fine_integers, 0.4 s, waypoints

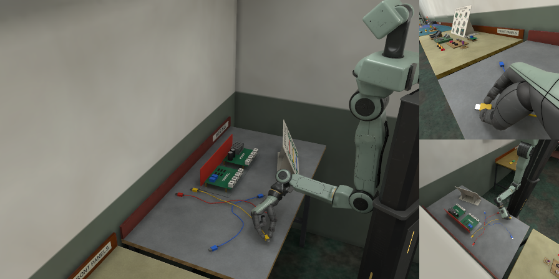R 289 269 38, -54 34 -77, 53 85 0, 4, tips 20 38 148, 22 69 150, 8 53 77, -13 50 68. Base. Camera -557 1321 1221, 66 -58 -48, -66 -75 -1
28887,26897,3829,-6830,-23629,-2515,384,1956,3797,14821,2240,6894,14995,804,5289,7667,-1343,5030,6827,0,0,0

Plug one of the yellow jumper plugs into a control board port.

28962,26911,11831,-6886,-23586,-2517,26,2030,4676,14590,2315,6030,14722,801,5324,7613,-1342,5103,6721,0,0,0
